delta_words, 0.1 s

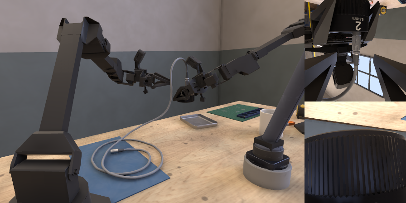R 101 142 735, -72 48 50, -57 0 -82, 62. L 60 78 739, 98 12 -13, 14 -6 99, 44. Camera 294, -1 21 98, 100 4 0

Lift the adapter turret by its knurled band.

R right 0 close 4 L right 0 tipaway 0 close 2
